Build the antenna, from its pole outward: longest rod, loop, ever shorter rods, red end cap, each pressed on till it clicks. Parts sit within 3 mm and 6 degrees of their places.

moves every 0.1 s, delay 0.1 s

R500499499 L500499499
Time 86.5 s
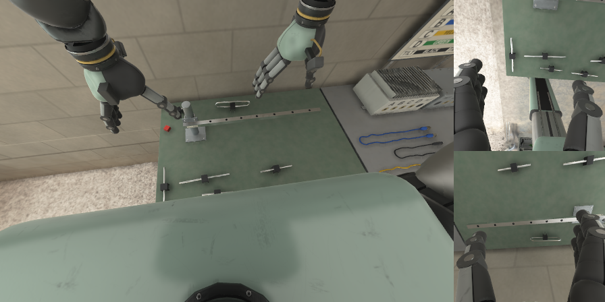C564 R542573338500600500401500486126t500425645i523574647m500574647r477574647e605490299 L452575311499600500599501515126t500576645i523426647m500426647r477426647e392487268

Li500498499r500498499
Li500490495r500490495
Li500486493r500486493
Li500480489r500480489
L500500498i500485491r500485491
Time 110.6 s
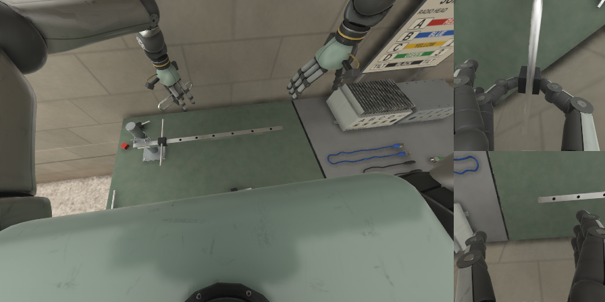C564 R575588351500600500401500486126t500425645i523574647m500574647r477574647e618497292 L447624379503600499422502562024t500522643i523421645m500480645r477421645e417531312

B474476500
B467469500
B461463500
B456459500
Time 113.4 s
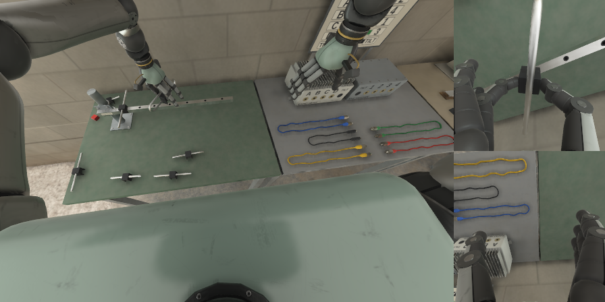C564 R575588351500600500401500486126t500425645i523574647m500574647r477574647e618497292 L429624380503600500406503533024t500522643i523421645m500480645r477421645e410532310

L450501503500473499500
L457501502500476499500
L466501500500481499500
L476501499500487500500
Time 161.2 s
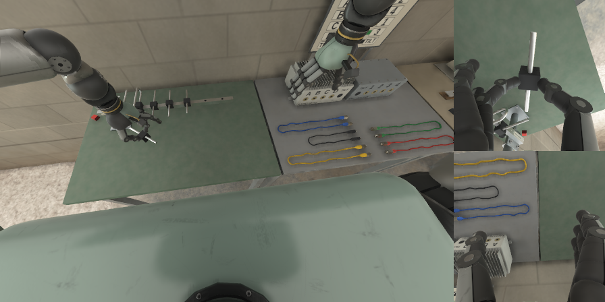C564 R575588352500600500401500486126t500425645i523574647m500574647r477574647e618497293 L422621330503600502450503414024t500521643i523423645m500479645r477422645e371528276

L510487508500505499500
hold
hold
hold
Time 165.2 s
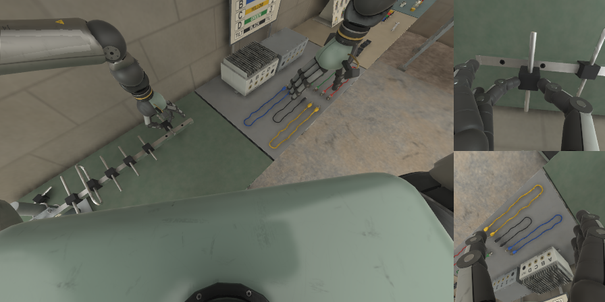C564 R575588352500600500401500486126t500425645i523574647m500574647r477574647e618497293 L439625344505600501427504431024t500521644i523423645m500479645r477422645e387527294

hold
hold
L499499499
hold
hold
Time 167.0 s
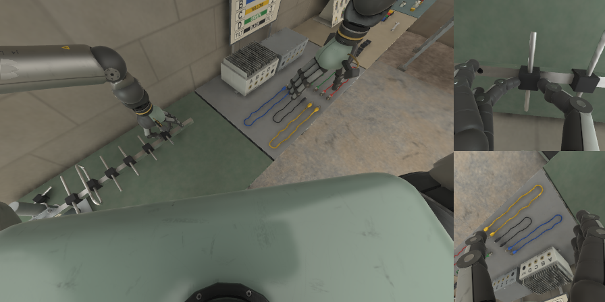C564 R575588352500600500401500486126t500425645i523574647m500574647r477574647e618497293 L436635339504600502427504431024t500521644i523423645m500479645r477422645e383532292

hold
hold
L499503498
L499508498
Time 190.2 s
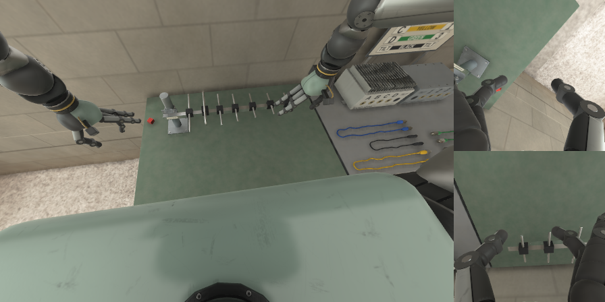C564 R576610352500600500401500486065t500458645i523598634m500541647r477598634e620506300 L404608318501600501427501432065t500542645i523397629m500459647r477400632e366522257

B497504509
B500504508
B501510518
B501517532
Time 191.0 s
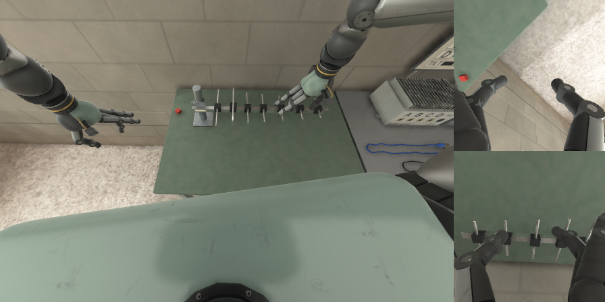C564 R574611352500600500401500486065t500458645i523598634m500541647r477598634e618506299 L403608318500600500427500432065t500542645i523397629m500459647r477400632e363522256

L501499499 B499539573
B499540575
B499540576
B499538573
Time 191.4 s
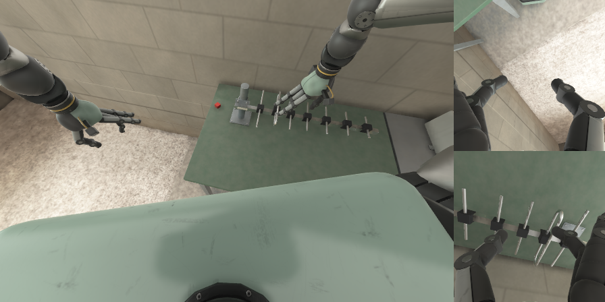C564 R575611351500600500401500486065t500458645i523598634m500541647r477598634e619506299 L403608317500600500427500432065t500542645i523397629m500459647r477400632e364522256

B499537569
B500533562
B500528554
B500522543
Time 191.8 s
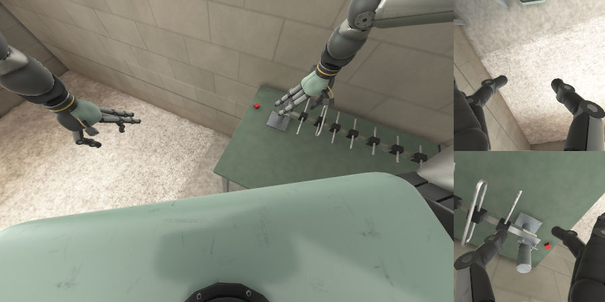C564 R575610352500600500401500486065t500458645i523598634m500541647r477598634e620506300 L404608318500600500427501432065t500542645i523397629m500459647r477400632e365522257

B500516530
B501510518
hold
hold
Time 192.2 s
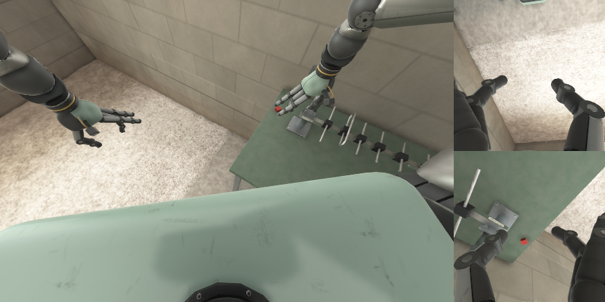C564 R576610352500600500401500486065t500458645i523598633m500541647r477598634e620506300 L404608318500600500427501432065t500542645i523397629m500459647r477400632e366522257

hold
hold
hold
hold
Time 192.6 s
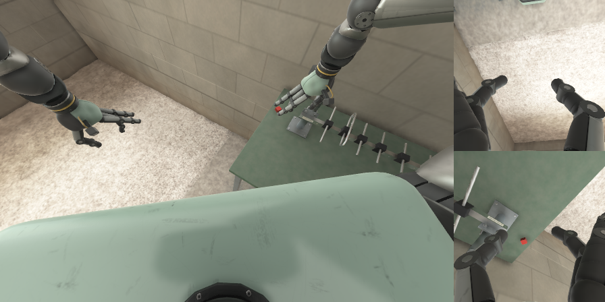C564 R575611352500600500401500486065t500458645i523598634m500541647r477598634e618506300 L403608318500600500427500432065t500542645i523397629m500459647r477400632e364522257

hold
hold
hold
hold
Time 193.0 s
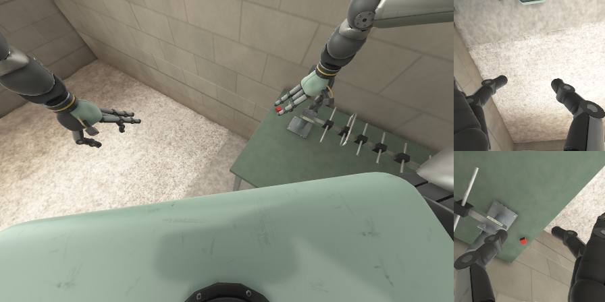C564 R575611352500600500401500486065t500458645i523598634m500541647r477598634e619506300 L404608318500600500427500432065t500542645i523397629m500459647r477400632e365522257

hold
R502498499500501500500
R504498499501502500500
R507497499501503500500
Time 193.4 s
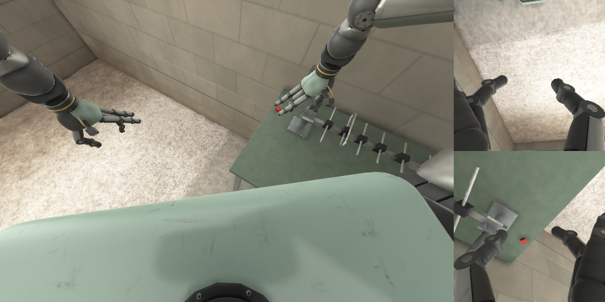C564 R575611352500600500401500486065t500458645i523598634m500541647r477598634e619506300 L403608318500600500427500432065t500542645i523397629m500459647r477400632e365522257

R510496499501504500500
R512496499501505500500e503497494
R514495499501507500500e503496493
R515494499502508500500e505497491
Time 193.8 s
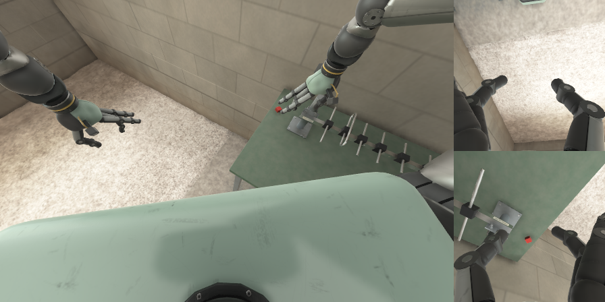C564 R579609352500600501400500492065t500458645i523598633m500541647r477598634e621506297 L403608318500600500427500432065t500542645i523397629m500459647r477400632e365522257

R517494498502509500500e507499489
R519494498502510500500e508500488
R521494497502511501500e509501487
R522494496502512501500e510501485
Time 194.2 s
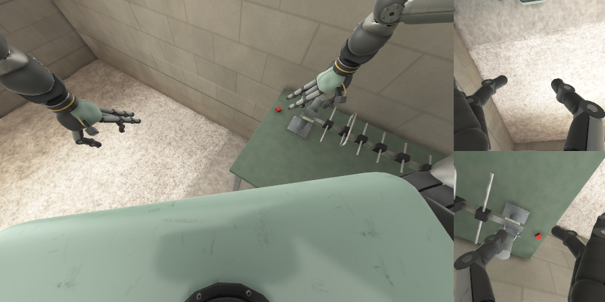C564 R586607352500600504400500506065t500458645i523598634m500541647r477598634e625505291 L403608318500600500427500432065t500542645i523397629m500459647r477400632e365522257

R522495495502512502500e510502485
R521496494502513502500e511503484
R521497493502514503500e511505483
R520499492501514503500e512507483
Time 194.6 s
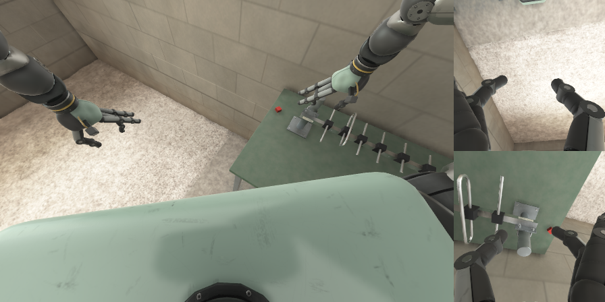C564 R596605351498600507403496524065t500458645i523598634m500541647r477598634e631507283 L403608318500600500427500432065t500542645i523397629m500459647r477400632e364522257

R519500492501515504500e512509483
R517501491501515505500e512511482
R515503490501515505500e511513483
R512506490500515506500e511515484
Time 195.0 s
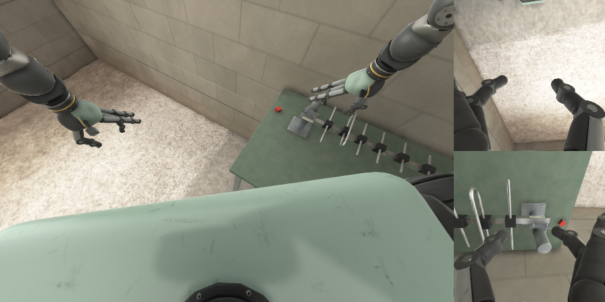C564 R604606348493599510411490545065t500458645i523598633m500541647r477598634e637511275 L403608318500600500427500432065t500542645i523397629m500459647r477400632e364522257

R508508490500515507500e511518485
R504509491500515507500
R500510492499514507500
R496512493498513508500e509524492
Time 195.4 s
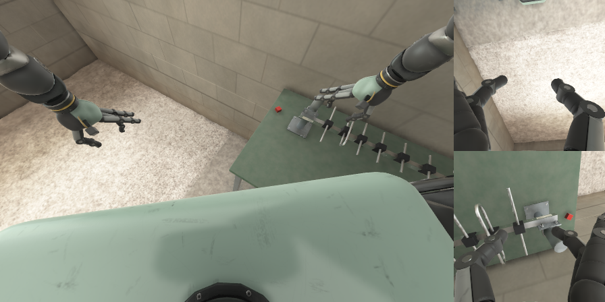C564 R607609344486598512425481564065t500458645i523598633m500541647r477598634e642519267 L403608318500600500427500432065t500542645i523397629m500459647r477400632e364522257

R492513494498512509500e508527494
R487514495498511509500e507529496
R483514497497511509500e505530501
R478513498497510509500e504531503
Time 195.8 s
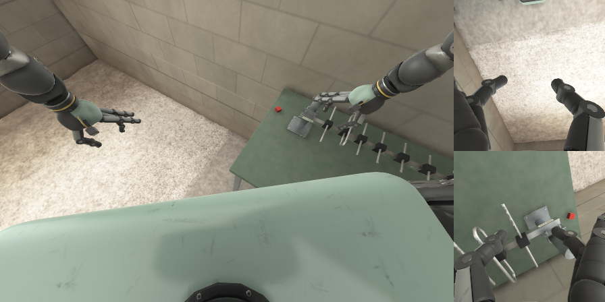C564 R604615342475596513442475577065t500458645i523598633m500541647r477598634e645530264 L403608318500600500427500432065t500542645i523397629m500459647r477400632e364522257

R474512500497508509500e503532506
R470510502496506509500e500529511
R467510502496505508500
R465508503496505507500e497526516
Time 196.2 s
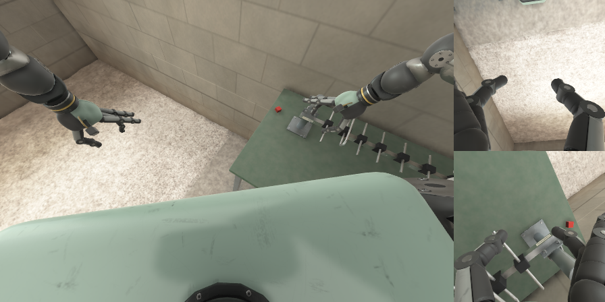C564 R592620343464593512456472585065t500458645i523598633m500541647r477598634e646542267 L403608318500600500427500432065t500542645i523397629m500459647r477400632e364522257

R463505504496504507500e495524520
R462502505495502506500e492520525
R462501505496501504500e491514526
R462498505496500503500e489511528
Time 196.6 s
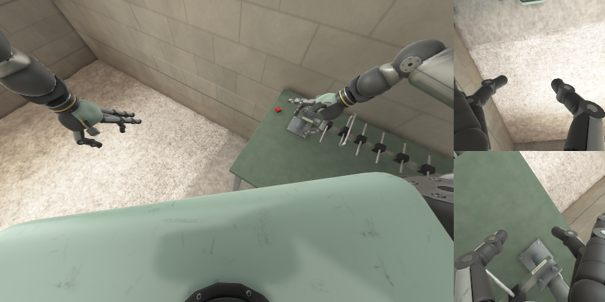C564 R576624345456589508463474589065t500458645i523598633m500541647r477598634e644553275 L403609318500600500427500432065t500542645i523397629m500459647r477400632e364522257

R463497503496500502500e488507529
R464497503496499501500e486505530
R467496502497499499500e485500531
R470497501498498497500e484495531
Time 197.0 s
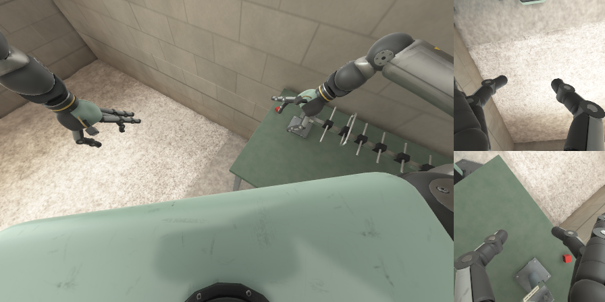C564 R560623347453588502464479591065t500458645i523598633m500541647r477598634e639555287 L403608318500600500427500432065t500542645i523397629m500459647r477400632e364522257

R474498500498497495500e483493529
R478499500498497493500e481488530
R483500500499497492500e481484529
R488500500500496490500e480480527
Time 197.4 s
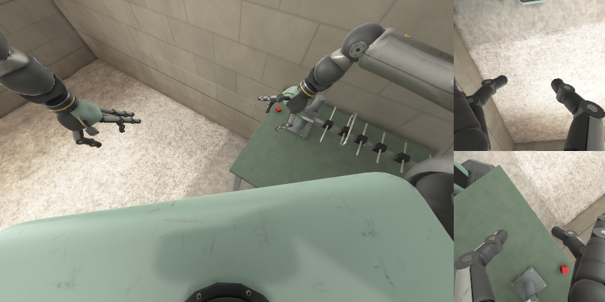C564 R549622347460591497459485590065t500458645i523598633m500541647r477598634e632552299 L403608318500600500427500432065t500542645i523397629m500459647r477400632e365522257

R494500500501496489500e481480524
R499500502502497488500e481477521
R504499504502498487500e479475520
R508497505503498487500e481474516
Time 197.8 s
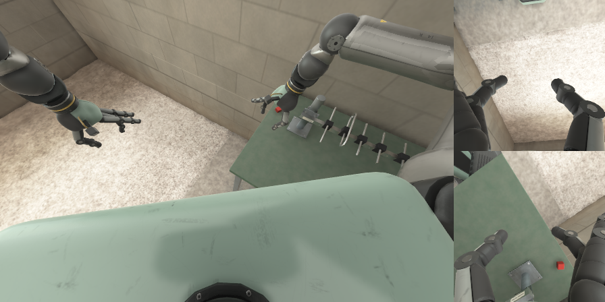C564 R546623348475597497452491588065t500458645i523598633m500541647r477598634e624543309 L404608318500600500427500432065t500542645i523397629m500459647r477400632e365522257

R511495506504499487500e481472513
R515494508504500486500e479470512
R518491509504500486500e479471510
R520489510505500487500e482473506
